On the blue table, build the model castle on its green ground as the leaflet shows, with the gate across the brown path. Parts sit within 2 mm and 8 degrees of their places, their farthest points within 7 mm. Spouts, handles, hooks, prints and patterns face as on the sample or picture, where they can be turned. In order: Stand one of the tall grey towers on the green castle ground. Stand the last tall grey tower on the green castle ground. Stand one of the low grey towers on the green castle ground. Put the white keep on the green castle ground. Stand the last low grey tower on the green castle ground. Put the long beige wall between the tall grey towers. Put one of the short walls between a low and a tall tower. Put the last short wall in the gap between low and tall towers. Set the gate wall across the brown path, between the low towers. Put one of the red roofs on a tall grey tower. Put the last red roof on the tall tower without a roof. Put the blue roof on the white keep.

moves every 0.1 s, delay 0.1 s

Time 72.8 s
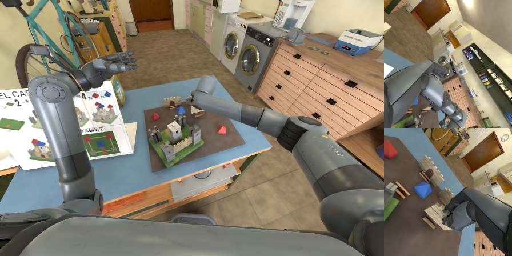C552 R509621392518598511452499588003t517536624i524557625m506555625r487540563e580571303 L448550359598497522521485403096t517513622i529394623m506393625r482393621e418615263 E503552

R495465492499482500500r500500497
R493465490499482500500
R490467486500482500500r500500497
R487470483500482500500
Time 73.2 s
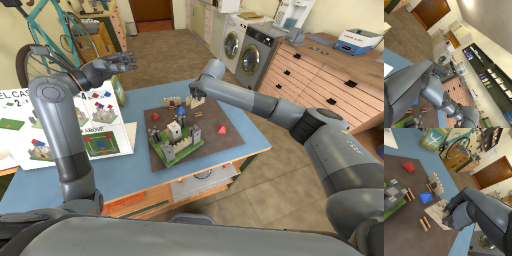C552 R507606388515598516430499571003t517536624i524556624m506555625r487540560e584564304 L448550359598497522521485404096t517513622i529394623m506393625r482393621e418615262 E503552

R486474480499482500500
R484477477499482500500r500501498e505488500
R482482475499482500500e504489500
R481486473499482500500
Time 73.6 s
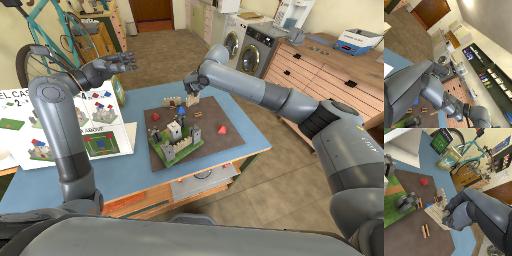C552 R500594379510598519413500549003t517536624i524556624m506555625r487541558e586559304 L448550359598497522521485403096t517513622i529394623m506393625r482393621e418615263 E503552

R480489472500482500500r500502499
R479492471500482500500
R479495471499482500500
R479497471499482500500
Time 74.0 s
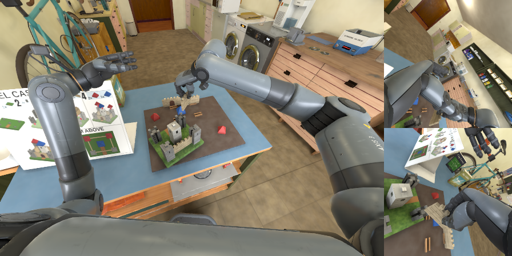C552 R491590366505598521403500523003t517536624i524556624m506555625r486543556e586558304 L448550359598497522521485403096t517513622i529394623m506393625r482393621e418615263 E503552

R479500471499482500500
R479501471500482500500
R479501471500482501500
R479501471499482500500
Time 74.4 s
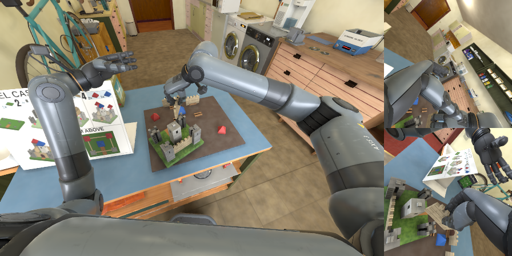C552 R482590353499598522400500495003t517536624i524556624m506555625r486543556e583560305 L448550359598497522521485404096t517513622i529394623m506393625r482393621e418615263 E503552

R479502471499482500500
R478503471500482500500e486500505
R479506471500482500500e487501504
R480508472500482500500
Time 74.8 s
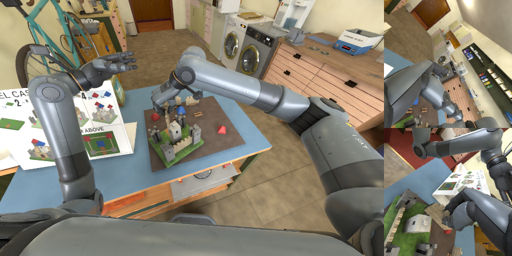C552 R472591340494598520405501468003t517536624i524556624m506555625r486543556e577560307 L448550359598497522521485404096t517513622i529394623m506393625r482393621e418615263 E503552

R483510476500482500500
R487512482500483500500
R492514489499484500500
R496514494499486500500
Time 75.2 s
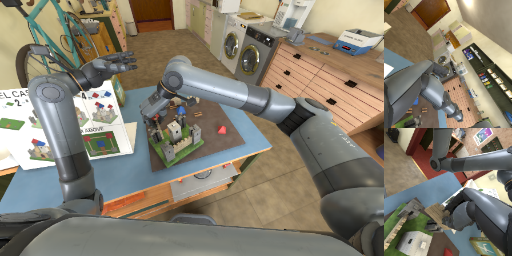C552 R465596331489598518417501444003t517536624i524556624m506555625r486543556e570563308 L448550359598497522521485404096t517513622i529394623m506393625r482393621e418615263 E503552

R499509497500492500500
R500503499
hold
hold
